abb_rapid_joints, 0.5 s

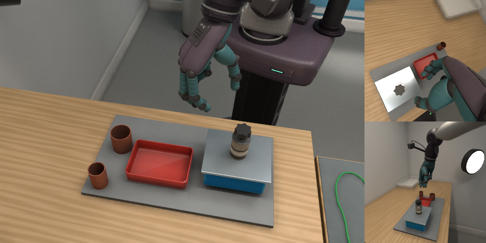R joints -9 7 -3 102 -5 55 47, 482 64 214, -22 33 -92, 77 -52 -37, 48, tips 15 15 124, 23 78 125, 6 78 125, -10 40 66, -22 39 60. Torso joints 594. Camera 900 236 609, -60 -35 -72, -52 85 2
MoveAbsJ [-9.1,6.8,-2.9,101.9,-5.1,55.3,46.8], vmax, fine, tool0;
g_MoveTo 47.7;
Set_thumb [15.1,15.4,124.2];
Set_index [23.4,78.0,125.3];
Set_middle [5.9,78.3,125.1];
Set_ring [-10.1,40.3,66.1];
Set_little [-21.6,39.4,59.8];
Set_torso [593.7];

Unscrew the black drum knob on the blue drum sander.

MoveAbsJ [-27.2,9.7,1.1,109.2,-41.4,54.9,91.7], vmax, fine, tool0;
g_MoveTo 47.6;
Set_thumb [15.2,15.7,124.3];
Set_index [23.4,78.1,125.3];
Set_middle [5.9,78.5,125.1];
Set_ring [-10.2,40.1,65.9];
Set_little [-20.9,39.4,59.7];
